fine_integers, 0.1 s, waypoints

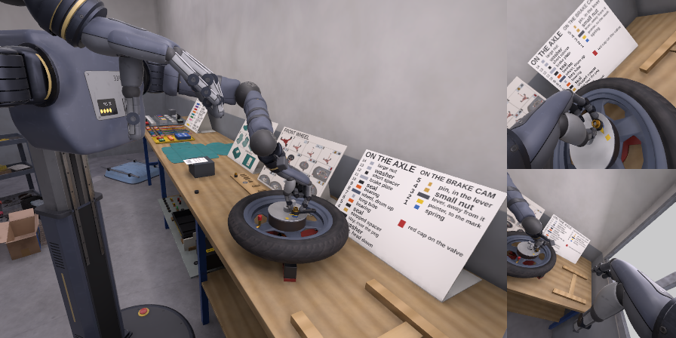R 470 -241 459, 21 15 -97, 79 55 26, 96, tips 15 -11 124, 21 103 125, 4 105 126, -13 105 122, -28 103 103. L 590 162 149, 0 0 -100, -84 -55 0, 4, tips 6 -33 124, 24 -60 125, 7 -44 69, -10 -41 62, -22 -41 55. Base. Camera 694 -568 523, -29 89 -34, 95 32 2
46973,-24090,45902,13848,26610,3464,9600,1520,-1056,12355,2091,10303,12513,374,10480,12557,-1276,10502,12170,-2764,10315,10292,58981,16155,14913,-27632,14907,33,371,646,-3331,12374,2383,-5965,12514,682,-4439,6914,-977,-4103,6205,-2215,-4071,5545,0,0,0

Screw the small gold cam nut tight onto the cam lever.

46924,-24120,45968,13752,26610,3457,9600,1517,-1092,12318,2094,10455,12496,348,10556,12565,-1280,10577,12169,-2744,10278,10311,58980,16138,14920,-27632,14910,30,903,1609,-3078,12374,1571,-6166,12519,678,-4436,6833,-979,-4102,6171,-2191,-4071,5506,4,7,1
